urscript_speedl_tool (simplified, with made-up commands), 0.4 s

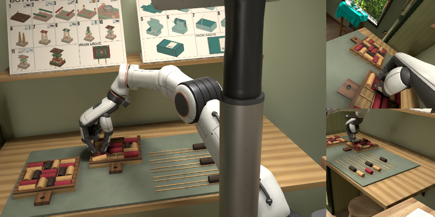R -268 570 1088, -1 100 0, -99 -1 -10, 0, tips 21 51 176, 22 82 178, 9 62 105, -14 57 93, -31 55 84. Base. Camera 629, -2 36 93, 100 6 0

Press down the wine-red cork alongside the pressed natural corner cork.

speedl(in_tool([-0.003, -0.003, -0.074, 0.00, 0.00, 0.00]), a=5)
rq_move(255)
set_thumb([0.000, 0.000, 0.000])
set_index([0.001, 0.003, -0.001])
set_middle([0.000, 0.000, 0.000])
set_ring([0.000, 0.000, 0.000])
set_little([0.000, 0.000, 0.000])
set_base([0.000, 0.000, 0.000])
